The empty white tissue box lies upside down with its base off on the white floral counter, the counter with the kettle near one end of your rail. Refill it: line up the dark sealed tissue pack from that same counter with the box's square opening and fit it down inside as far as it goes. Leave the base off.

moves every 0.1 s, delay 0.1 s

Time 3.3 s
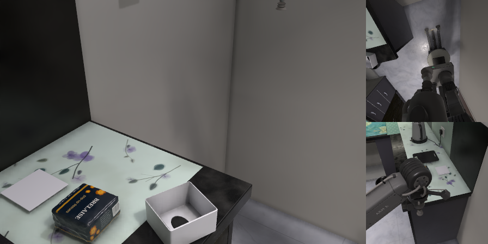C531 R562563488500600500557500582040e633557461

hold
B501500503
B505500509
B510500518
B516500528
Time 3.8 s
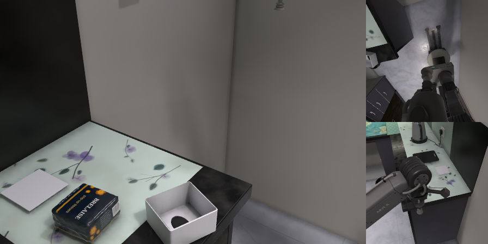C531 R560563487500600500555500583040e632557461

B521499537
B526499545
B530498552
B534495559
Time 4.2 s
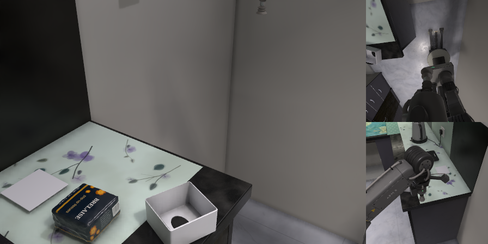C531 R546563477500600500545500590040e622557460

B538494565
B541492570
B543488574
B545485577
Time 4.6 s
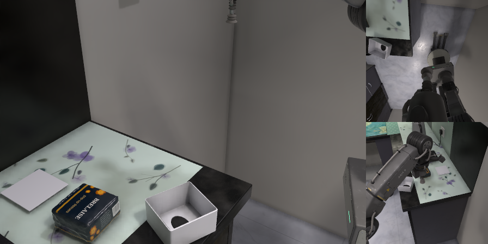C531 R527564460500600500525500597040e606557459

B546482579
B545479580
B543477579
B541474578
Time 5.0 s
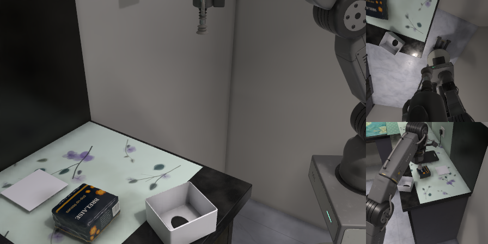C531 R510563438500600500498500600040e584557458

B538472575
B534473572
B530473567
B526474562
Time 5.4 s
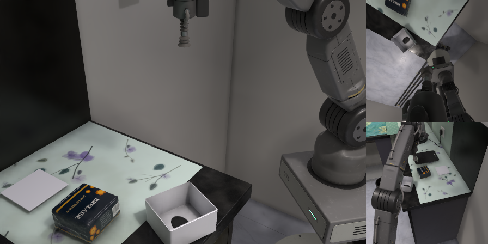C531 R503564423500600500478500598040e573557457

B522476555
B517478548
B513482540
B510486532
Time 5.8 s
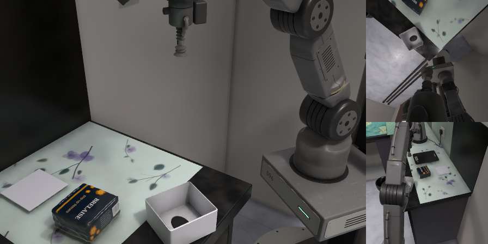C531 R502563412500600500463500593040e565557457

B504493523
B500499514
hold
hold
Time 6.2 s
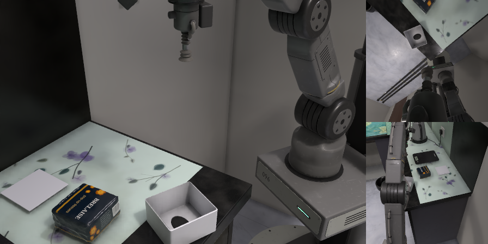C531 R505563407500600500457500590040e564557455

hold
hold
hold
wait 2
R500501500e503493503
